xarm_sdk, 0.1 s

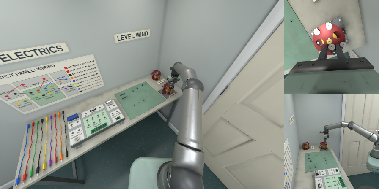R 760 -108 103, 10 3 -99, 28 -96 0, 28. Head 2 45. Camera 13 153 719, 70 3 -71, 4 -100 0
arm.set_servo_cartesian([759.8, -107.9, 103.0, 179.8, -6.2, 16.5])
arm.set_gripper_position(220)
head.move(2.2, 45.4)

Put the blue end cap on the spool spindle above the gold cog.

arm.set_servo_cartesian([759.7, -107.9, 107.5, 179.8, -6.2, 16.5])
arm.set_gripper_position(274)
